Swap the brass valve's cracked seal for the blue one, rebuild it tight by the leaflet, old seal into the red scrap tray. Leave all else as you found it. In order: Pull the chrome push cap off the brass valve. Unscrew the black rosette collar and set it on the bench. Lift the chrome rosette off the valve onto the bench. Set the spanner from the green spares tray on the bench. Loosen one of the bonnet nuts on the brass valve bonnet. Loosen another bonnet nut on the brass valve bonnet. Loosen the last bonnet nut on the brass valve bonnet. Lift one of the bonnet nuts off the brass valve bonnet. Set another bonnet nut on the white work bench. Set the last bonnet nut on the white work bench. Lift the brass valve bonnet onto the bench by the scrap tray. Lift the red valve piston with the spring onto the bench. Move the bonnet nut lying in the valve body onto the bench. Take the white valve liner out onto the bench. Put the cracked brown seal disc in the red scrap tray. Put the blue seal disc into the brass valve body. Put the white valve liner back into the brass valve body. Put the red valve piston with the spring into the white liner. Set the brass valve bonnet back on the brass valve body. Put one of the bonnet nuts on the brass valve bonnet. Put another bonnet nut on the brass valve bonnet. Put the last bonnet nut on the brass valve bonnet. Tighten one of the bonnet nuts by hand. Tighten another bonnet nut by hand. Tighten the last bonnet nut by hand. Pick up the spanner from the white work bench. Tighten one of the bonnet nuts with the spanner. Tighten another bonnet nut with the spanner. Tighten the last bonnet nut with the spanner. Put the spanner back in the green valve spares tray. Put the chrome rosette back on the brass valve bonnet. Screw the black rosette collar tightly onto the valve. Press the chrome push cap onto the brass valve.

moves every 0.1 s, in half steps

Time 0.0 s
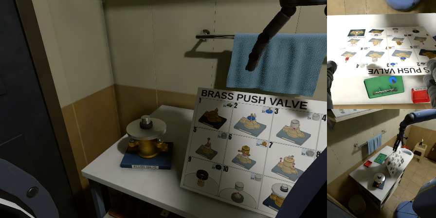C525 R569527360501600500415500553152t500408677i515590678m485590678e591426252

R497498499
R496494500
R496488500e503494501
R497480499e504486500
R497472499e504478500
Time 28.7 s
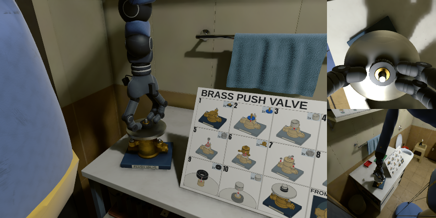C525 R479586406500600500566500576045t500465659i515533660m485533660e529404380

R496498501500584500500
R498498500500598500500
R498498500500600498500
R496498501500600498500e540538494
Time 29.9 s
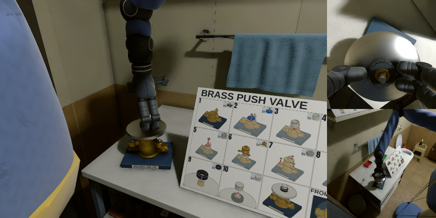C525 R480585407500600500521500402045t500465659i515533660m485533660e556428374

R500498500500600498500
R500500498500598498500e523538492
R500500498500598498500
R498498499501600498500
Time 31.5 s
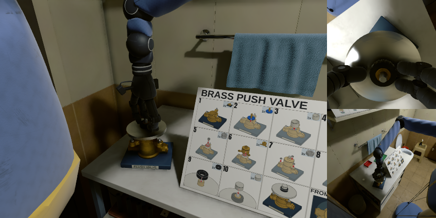C525 R480585406500600500462500592045t500465659i515533660m485533660e571457366

R498500499500586498500t500503500i500495500m500495500e503528495
R496498499500550500500t500510500i500489500m500489500
Rt500506500m500495500
Rt500501500i500499500m500495500
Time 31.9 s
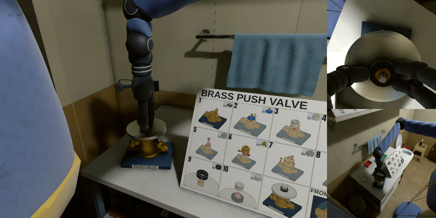C525 R480585406500600500502500600034t500470659i515528661m485527661e572461365

Rt500502498i500498498m500498498
Rt500507496i500494497m500494497
Rt500512494i500489495m500490495
Rt500512495
Rt500513495i500488496m500488496
Rt500512495
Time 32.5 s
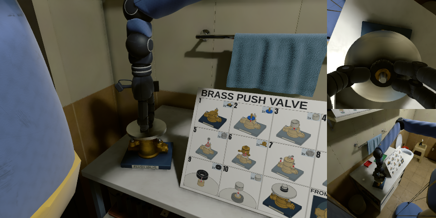C525 R480586406500600500501500600033t500472658i515527660m485527660e572461365

hold
hold
R498496499500462500500
R500496498500420500500e495478505
R500496498500406500500
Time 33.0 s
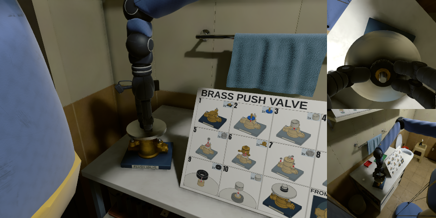C525 R480586406500600501472499596033t500472658i515527660m485527660e572458366

R498496499500404500500e490470509
R498496499500404500500
R498496500498404500500
R498496500498406500500e486472512
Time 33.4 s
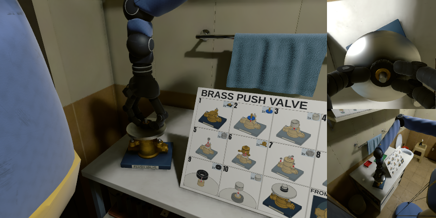C525 R480586406500600500415500553033t500471658i515527660m485527660e570452367

R498496499500406500500
R498496499502404500500e484466510
R498496500500404500500
R498496500500406500500
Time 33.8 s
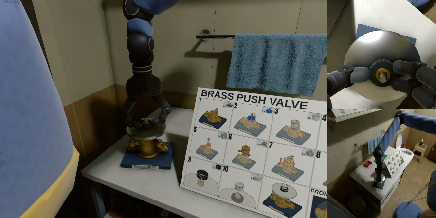C525 R480586407500600500401500483033t500471658i515527660m485526660e566445369

R498496500500404500500e483468508
R498496500500402500500
R498496500502400500500e480464509
R498496500502400500500
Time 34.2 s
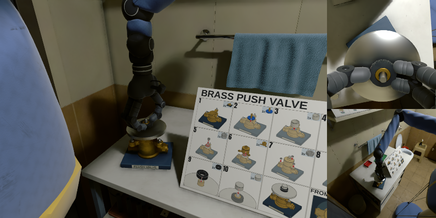C525 R480586407499600500439500421033t500472658i515527660m485526660e562437372

R498496499500400500500
R498496499500400500500e476462510
R498496499502402500500
R498496500502402500500
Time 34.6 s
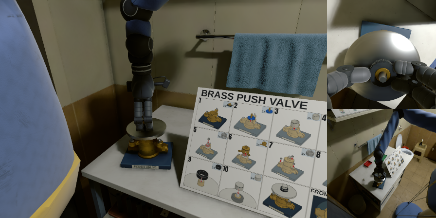C525 R480586407500600500510500400033t500471658i515527660m485526660e556429374

R498496500500400500500e471464509
R498496499500400500500
R498496499500400500500e471462507
R498494499500400502500
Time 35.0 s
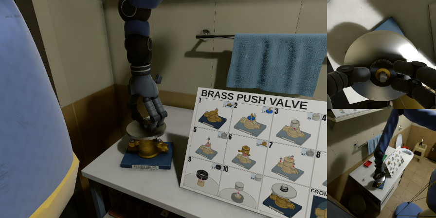C525 R479586406500600499576499435033t500471658i515527660m485526660e549421376

R498494499500400502500e465466509
R500494498500402502500
R498494499502402500500
R500494498502400500500e458466506
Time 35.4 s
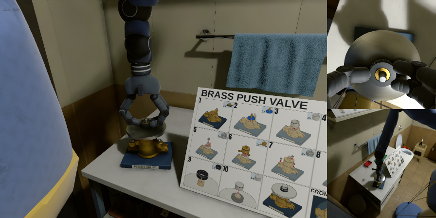C525 R479586406501600500600499505033t500471658i515527660m485526660e541413378

R500494498500400502500
R500494498499400502500e458468504
R500494500500410500500t500509496i500492496m500492496
R498494500500448500500t500503499i500497499m500498499
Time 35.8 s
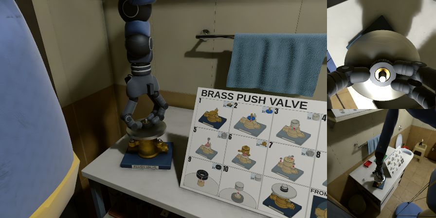C525 R479586406500600500571500571033t500471658i515527660m485526660e531406379

R498494500500484500500t500499500i500501500m500501500
Rt500498500i500502500m500502500
Rt500497500i500503500m500504500
Rt500496499i500505500m500506500
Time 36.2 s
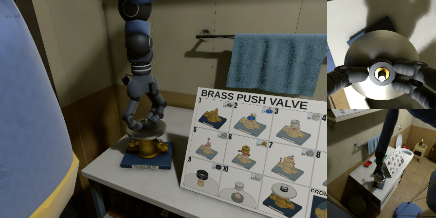C525 R480585406500600500566500576038t500468659i515529661m485528661e530405379

Rt500496500
Rt500498500
Ri500501499m500501499
Rt500501499
Rt500501500
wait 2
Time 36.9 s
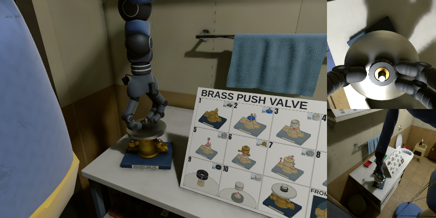C525 R480585406500600500566500575045t500465659i515533660m485533660e530405379

R498498499500542500500
R496498499500584500500
R498500500500598500500e546536495
R498500500500598498500
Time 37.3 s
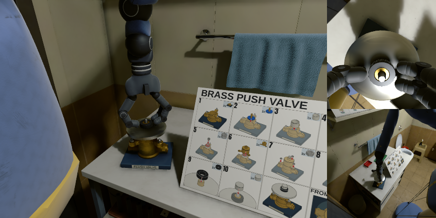C525 R480585406500600500597500526045t500465659i515533660m485533660e537410378

R496498501500600498500
R496496501502600500500
R498498499502598500500e539536492
R498500499500598498500
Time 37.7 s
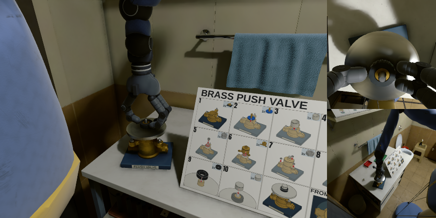C525 R480585406500600500588500452045t500465659i515533660m485533660e547417377

R498500500500600498500
R499498502500600500500e535540491
R498498500500598500500
R500498498500598498500
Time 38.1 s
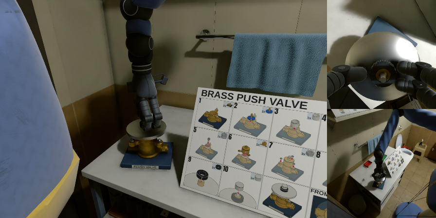C525 R480585407500600500531500405045t500465659i515533660m485533660e554426375

R500500498500600498500e529542491
R498498500500600498500
R498498499500598500500e526538489
R500498498501598498500
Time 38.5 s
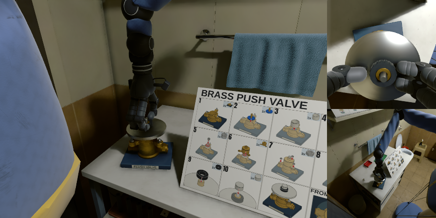C525 R480585407500600500457500410045t500465659i515533660m485533660e560434372

R499498496500600498500
R498498499500600500500e520536491
R500500498500598500500
R497498497500596498500
